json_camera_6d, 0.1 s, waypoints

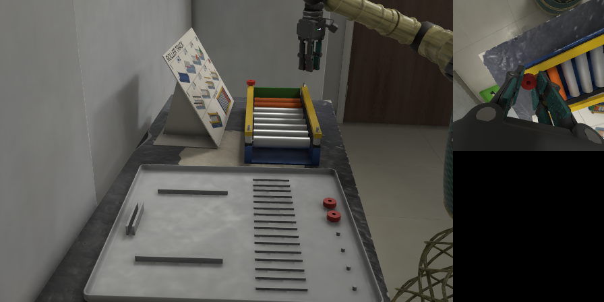R 272 -285 1617, 0 92 40, -71 28 -64, 25. Base. Camera 1335, 1 -91 -41
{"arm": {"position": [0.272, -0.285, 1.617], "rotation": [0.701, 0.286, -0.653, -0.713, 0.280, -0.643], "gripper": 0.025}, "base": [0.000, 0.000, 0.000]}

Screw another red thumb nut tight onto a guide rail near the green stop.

{"arm": {"position": [0.272, -0.272, 1.636], "rotation": [0.732, 0.280, -0.622, -0.682, 0.300, -0.667], "gripper": 0.000}, "base": [0.000, 0.000, 0.000]}
